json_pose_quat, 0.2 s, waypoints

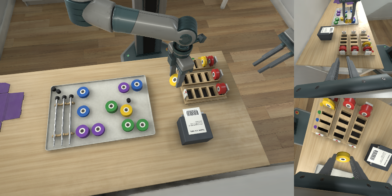R 647 -46 123, 7 2 -100, 99 15 8, 55. L 682 314 166, 9 -66 -74, -99 -12 0, 28. Base. Camera 1021 -265 786, -42 10 -90, 20 98 2
{"right": {"position": [0.647, -0.046, 0.123], "rotation": [0.022, 0.652, 0.757, 0.032], "gripper": 0.055}, "left": {"position": [0.682, 0.314, 0.166], "rotation": [0.235, 0.699, -0.619, 0.270], "gripper": 0.028}, "base": [0.000, 0.000, 0.000]}

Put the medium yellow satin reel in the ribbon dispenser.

{"right": {"position": [0.634, 0.019, 0.120], "rotation": [-0.088, 0.671, 0.725, 0.129], "gripper": 0.045}}
